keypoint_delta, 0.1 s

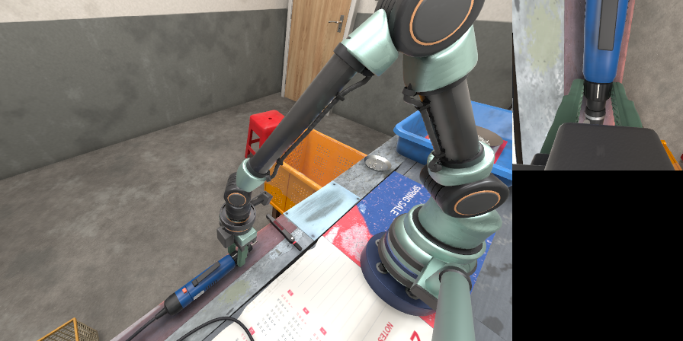R -48 490 253, -8 100 1, -65 -6 76, 28. Camera 1256, 0 65 76, 100 0 0

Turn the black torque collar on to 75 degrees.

R486502501523497502532504492
